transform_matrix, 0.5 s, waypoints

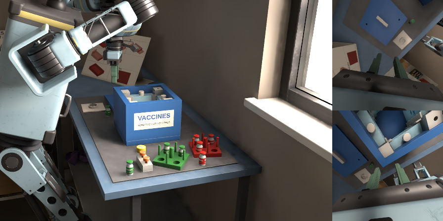R 285 62 223, 0 0 -100, -26 -97 0, 42. L 296 371 319, 0 0 -100, -85 -52 0, 34. Base. Camera 89 -1568 715, 23 90 -36, 97 -24 3
right matrix: 0.967 -0.256 -0.004 0.285 -0.256 -0.967 0.003 0.062 -0.004 -0.002 -1.000 0.223; gripper: 0.042
left matrix: 0.523 -0.852 0.002 0.296 -0.852 -0.523 -0.002 0.371 0.003 -0.001 -1.000 0.319; gripper: 0.034
base: 0.000 0.000 0.000

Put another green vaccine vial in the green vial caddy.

right matrix: 0.967 -0.254 0.004 0.284 -0.254 -0.967 0.002 0.062 0.004 -0.003 -1.000 0.224
left matrix: 0.523 -0.852 -0.003 0.295 -0.852 -0.523 0.002 0.371 -0.003 0.002 -1.000 0.319
base: -0.007 0.063 0.085
